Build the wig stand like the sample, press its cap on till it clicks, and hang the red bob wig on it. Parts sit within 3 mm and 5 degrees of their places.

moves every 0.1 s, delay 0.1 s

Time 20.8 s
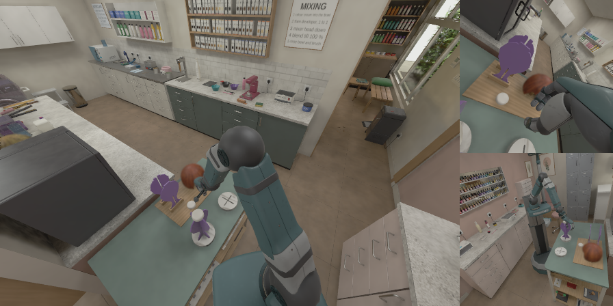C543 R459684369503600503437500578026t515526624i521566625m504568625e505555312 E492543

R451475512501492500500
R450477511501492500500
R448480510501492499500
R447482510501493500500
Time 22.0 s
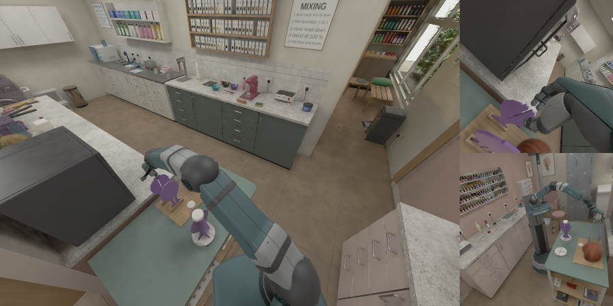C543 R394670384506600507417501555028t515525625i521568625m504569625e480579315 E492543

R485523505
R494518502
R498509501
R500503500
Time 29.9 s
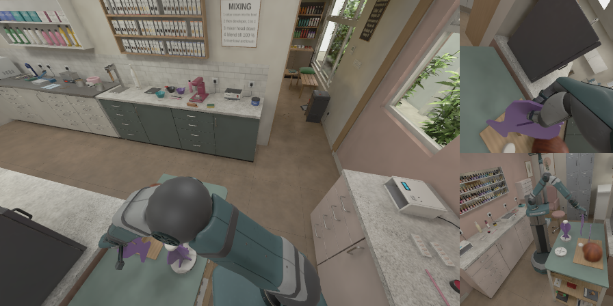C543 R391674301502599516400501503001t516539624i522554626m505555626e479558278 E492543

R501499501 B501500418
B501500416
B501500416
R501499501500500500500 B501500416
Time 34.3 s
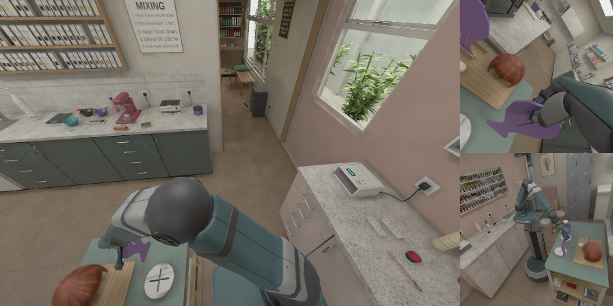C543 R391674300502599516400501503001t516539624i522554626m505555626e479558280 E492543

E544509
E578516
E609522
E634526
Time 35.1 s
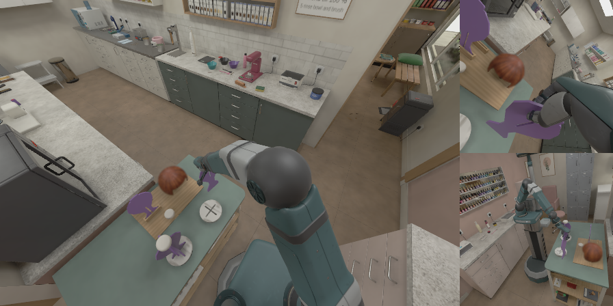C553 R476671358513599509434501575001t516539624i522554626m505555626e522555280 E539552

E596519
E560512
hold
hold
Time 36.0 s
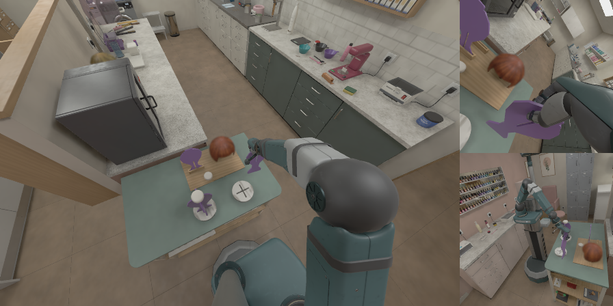C557 R530669357516599503471501596001t516539624i522554626m505555626e539554267 E563557

R491503484501498500500
R485505472501497500500
R480507461501496500500
R476510457502495501500
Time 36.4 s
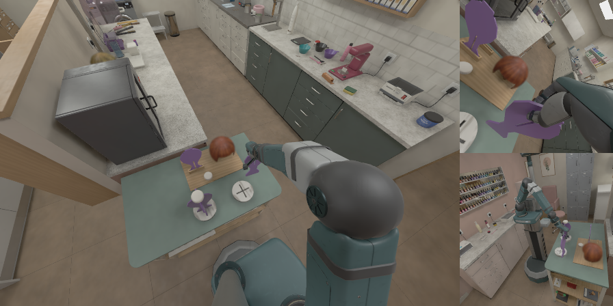C557 R527671351515599505468501595001t516539624i522554626m505555626e538551264 E563557

R476513458502494501500
R479514464501495501500
R483514470501495500500
R488511479
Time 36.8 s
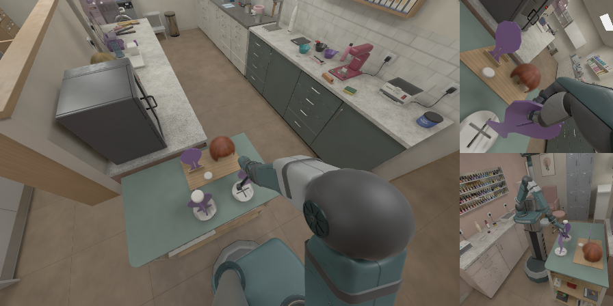C557 R517676334514599509461498592001t516539624i522554626m505555626e534548260 E563557

R492508487500498500500
R496505494
hold
hold
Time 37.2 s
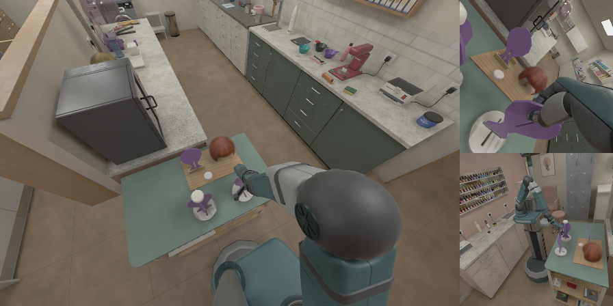C557 R513680328513599510457497590001t516539624i522554626m505555626e532549260 E563557

hold
R500501501
R500504503
R500506503
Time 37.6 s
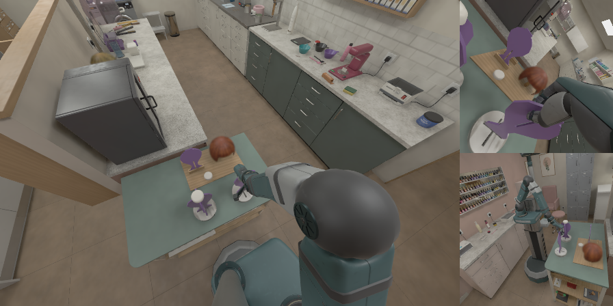C557 R513680328513599510457497590001t516539624i522554626m505555626e531549261 E563557

R501506501
R501503500t504518493m500492496
hold
hold
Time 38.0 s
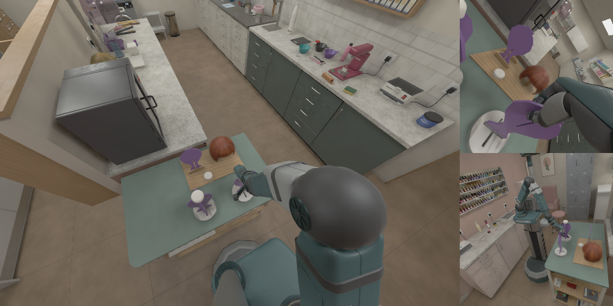C557 R513682329513599509457497590001t516539624i522554626m505555625e531551263 E563557

R500500500
R500501499
R500502499
R500503499
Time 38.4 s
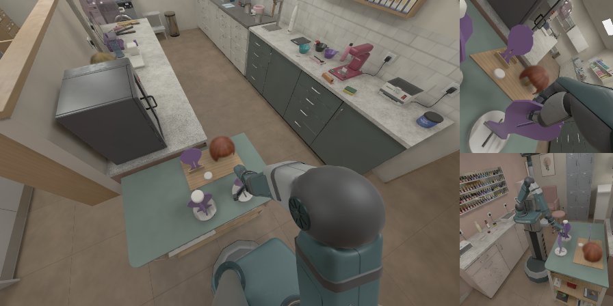C557 R513683329513599509457497590001t516539624i522554626m505554625e531551263 E563557

R500504499
R501505500
R500499500500500500500
hold
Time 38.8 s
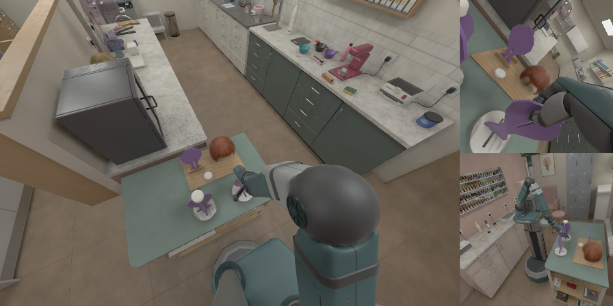C557 R513684329513599510457497590000t516539624i522554626m505554625e531552264 E563557

R501500500
hold
hold
Rt502517493m500493496
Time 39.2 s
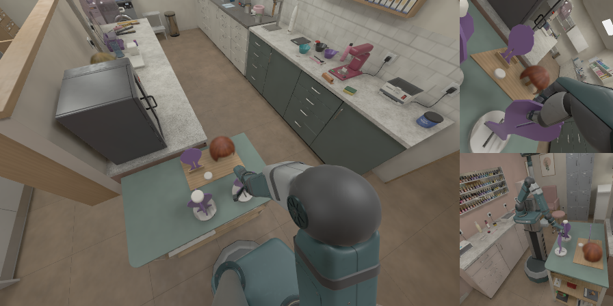C557 R513683328513599510457497590001t516539624i522554626m505554625e531552263 E563557

hold
R501498500
R501496500
R500496500
R500497500
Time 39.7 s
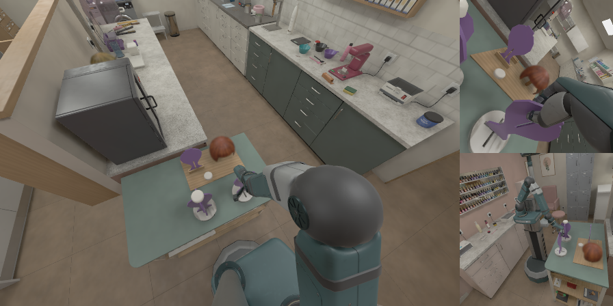C557 R513683328513599510457497590001t516539624i522554626m504554625e531551263 E563557

hold
hold
R499500499501499499500
R498500497501497498500
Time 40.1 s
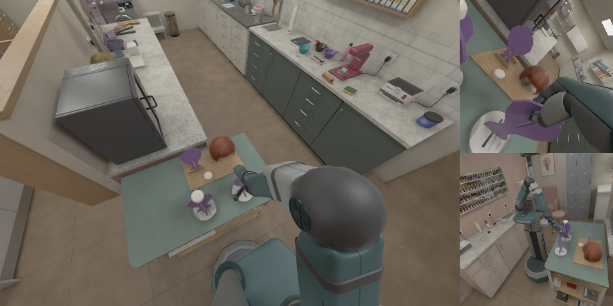C557 R513682328513599510457497590001t516539624i522554626m504554625e531551262 E563557

R498500497501497498500
R498500497501497499500
hold
hold
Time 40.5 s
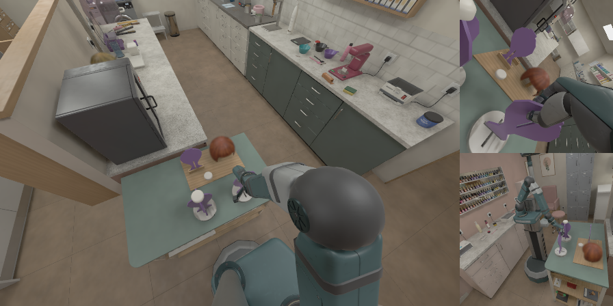C557 R512682328515598512454496589001t516539624i522554626m504554625e530551262 E563557

R500500500500500500500
hold
hold
R501499500
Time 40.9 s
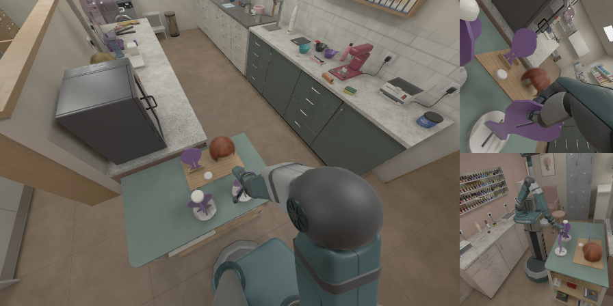C557 R512683327515598512453496588001t516539624i522554626m504554625e530551262 E563557

hold
hold
R501500501
hold
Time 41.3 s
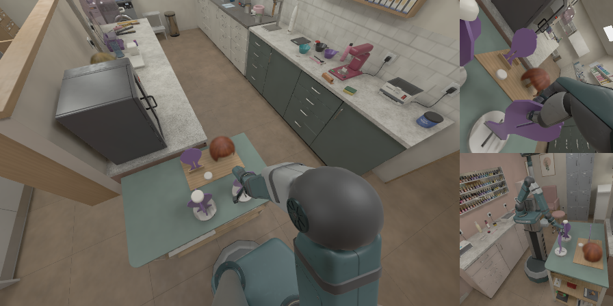C557 R512683328515598512453496588001t516539624i522554626m504554625e530551262 E563557

R501501501
R501503500t501518493m500494497
R500505500
R500499500
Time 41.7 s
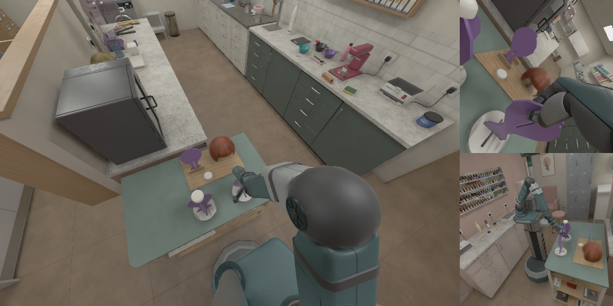C557 R512683328515598512453496588001t516539624i522554626m504554625e530552263 E563557

R499499500
hold
R500500500
hold
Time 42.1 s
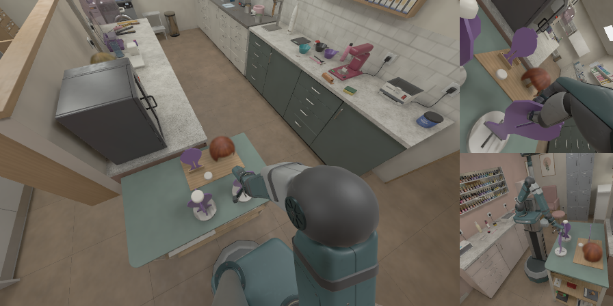C557 R512683328515598512453496588001t515539624i522554626m504554625e530552263 E563557

hold
hold
R500498500
R500496500
R500496499
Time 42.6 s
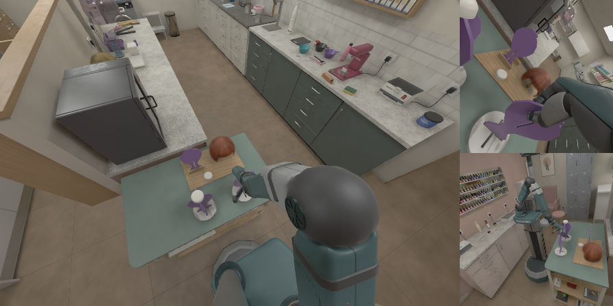C557 R512683328515598512453496588001t515539624i522554626m504554625e530552263 E563557

hold
hold
hold
R501500500
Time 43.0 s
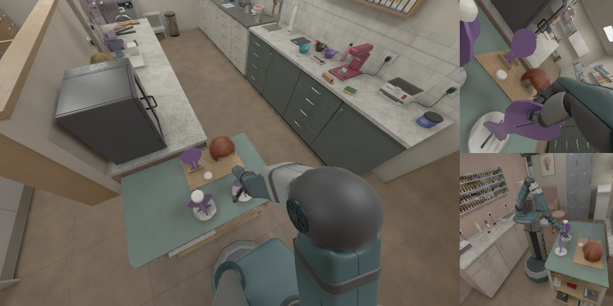C557 R512682328515598512453496588001t515539624i522554626m504554625e530551262 E563557

R502500500
R502500500
R502501500
R501502500
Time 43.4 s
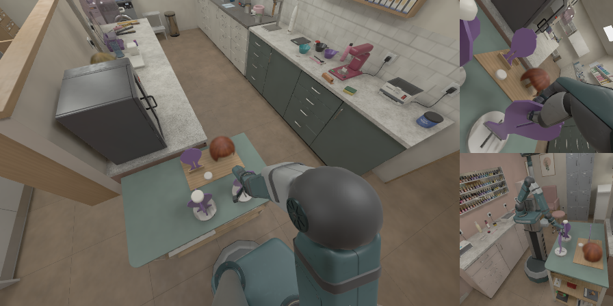C557 R512683328515598512453496588001t515539624i522554626m504554625e530551263 E563557

R500504500
R500505499
R501505499
R502505500
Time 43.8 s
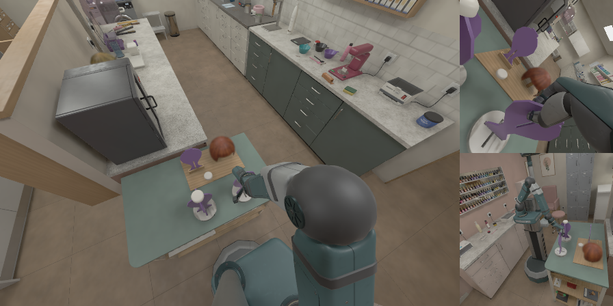C557 R512684328515598512453496588001t515539624i522554626m504554625e530552264 E563557

R503505500500501500500
R503505500
R503504501
R503504501
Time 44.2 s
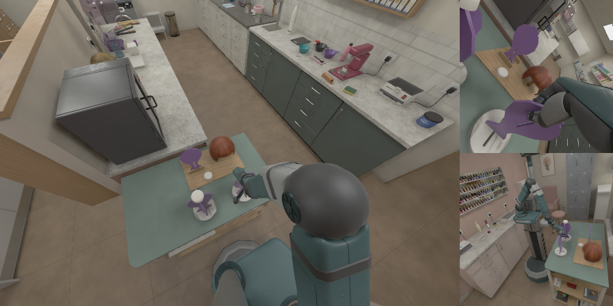C557 R513687328515598512454496589001t515539624i522554626m504555625e530554265 E563557

R503503500
hold
R499499500
R499499500
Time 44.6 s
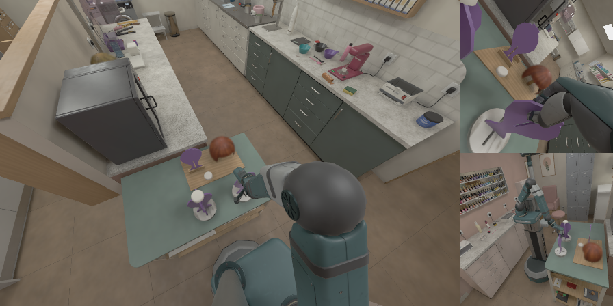C557 R514688328515598512454496589001t515539624i522554626m504555625e530554266 E563557

R500500500
hold
hold
Rt502517494i498487494
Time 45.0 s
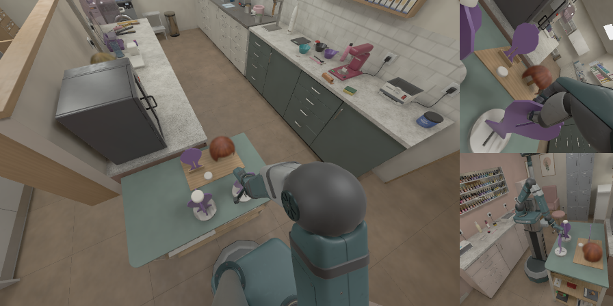C557 R513687328515598512454496589001t515539624i522554626m504555625e530554266 E563557

Rt501510497i499493497m501496498
Rt500501500i500499500m500499500
Rt500498500i501502500m500502500
Rt500497500i501504500m499504500
Rt500494500i500508500m500508500
Rt500494500i500508500m500506500
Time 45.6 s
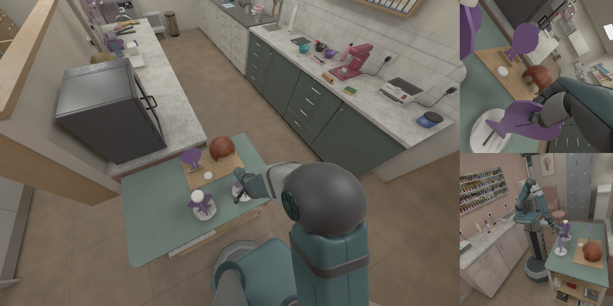C557 R513687328515598512454496589005t515536625i521556625m504556625e530554266 E563557

Rt500496500i500505500
Rt500499500i500501500
hold
hold
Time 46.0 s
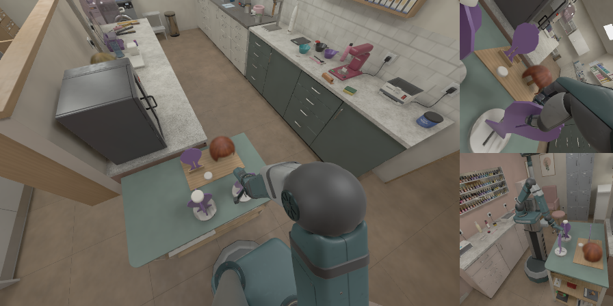C557 R513687328515598512454496589017t515531625i521563625m504562625e530554266 E563557

hold
R499492498t500494500i500506500m500506500
R498483497
R496475497500499500500
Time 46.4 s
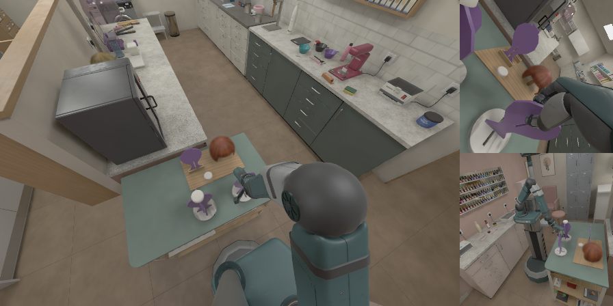C557 R513686328515598512454496589018t515530625i521563626m504563625e530553265 E563557

R495473496
R493475498500499500500
R488479501499498500500
R475485508499497501500
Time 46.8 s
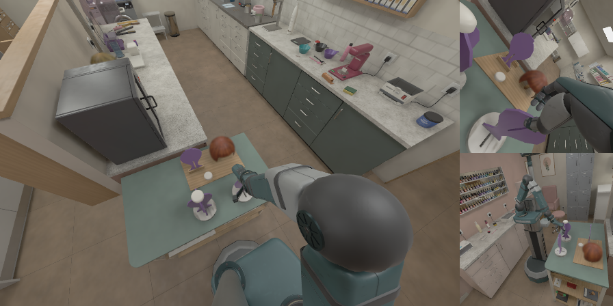C557 R511676327514598512453496588028t515525625i521568626m504568625e531547257 E563557

R463489516498497502500
R456492523497498503500
R454493528497499504500
R455493532497501504500
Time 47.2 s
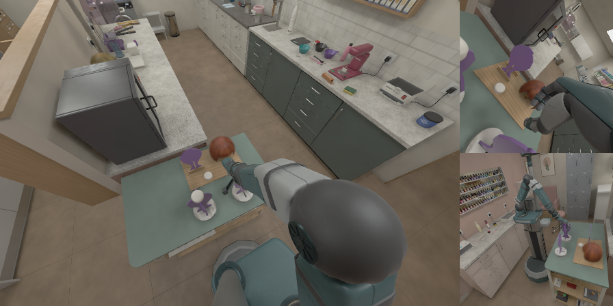C557 R498670333511599509449498586028t515525625i521568626m504568625e527547257 E563557

R458493535497502505500
R461494538497503505500
R462495540497504505500
R464497541497505505500
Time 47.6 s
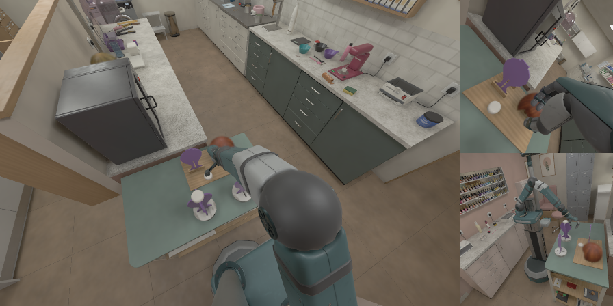C557 R480668348505600504452499588028t515525625i521568626m504568625e520555263 E563557

R464500541498505505500
R463504538498504505500
R462507533498503504500
R463511524499501503500
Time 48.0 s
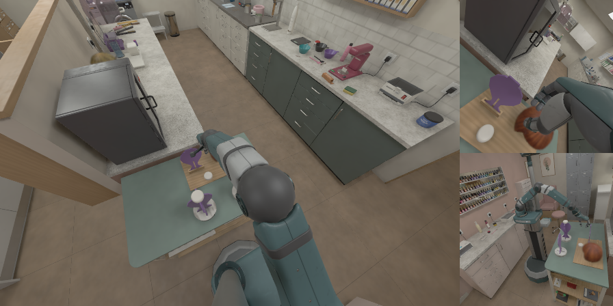C557 R464668365499600499458501591028t515525625i521568626m504568625e513569273 E563557

R467513514500500503500
R476513506
R485510501
R493506499
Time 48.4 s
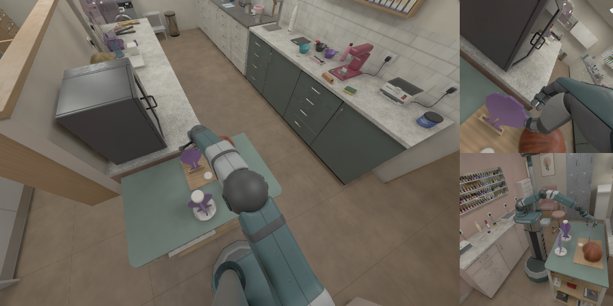C557 R450673372496600497459501591028t515525625i521568626m504568625e507584278 E563557

hold
R500500499500500500500
hold
hold
R500508500501499500500t500504500i500495500m500496500
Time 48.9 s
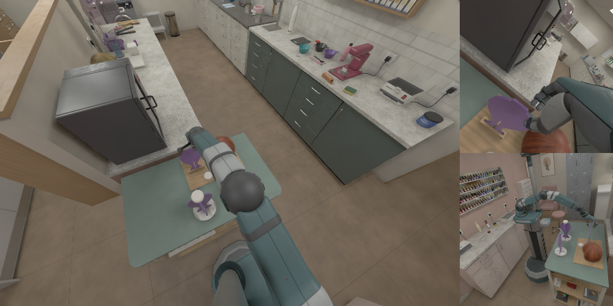C557 R448674372495600497458500591028t515525625i521568626m504568625e506586278 E563557

R499516500t501506499i499496499m500498499
R499523500t500504500i500496500m500496500
R499525500t501507498i500496499m500498499
R499523499t500499500i500501500m500501500
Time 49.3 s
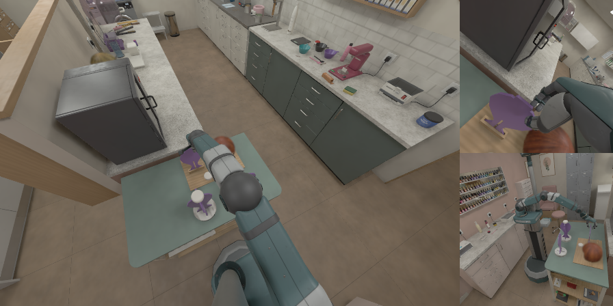C557 R448680372495600498458500591020t515530624i521564625m504565625e505590279 E563557

R499517499t500506499i500496499m500498500
R500509499t500497501i500501501m500500501
Rt500498501
hold
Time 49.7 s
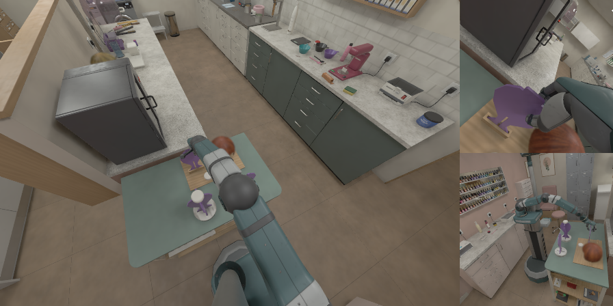C557 R448688372495600498458500591015t515533624i521562625m504564625e504595280 E563557

Rt500504500i500494500m500495500
hold
R500500500t500505500i500493500m500494500
Rt500504500i500494500m500494500
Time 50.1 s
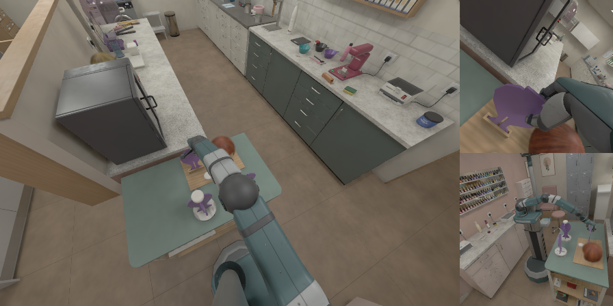C557 R448688372495600498458500591012t515533624i521559626m504561626e504594280 E563557

Rt500504500i500494500m500494500
Rt500504500i500494499m500494499
Rt500501500i500497499m500499500
Rt500509497i499494497m501498498
